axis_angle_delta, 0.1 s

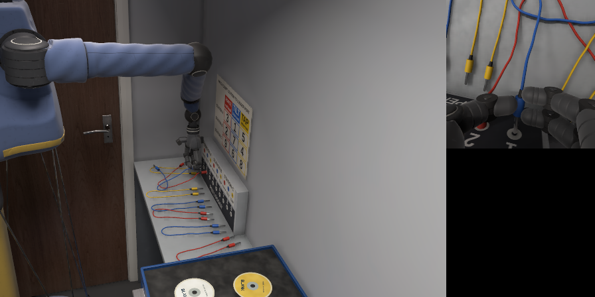R 769 39 74, -3 -15 -99, 9 98 -15, 4, tips 0 -16 159, 15 11 160, -15 12 161. Base. Camera -64 -1661 1144, 45 77 -45, 88 -48 6

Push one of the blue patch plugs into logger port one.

position: 0.9 -0.2 0.0; rotation: -0.12 -0.99 0.09 0.1; gripper: 0.0; thumb: 0.0 0.9 -0.5; index: 0.0 -0.6 -0.4; middle: 0.0 -0.8 -0.4
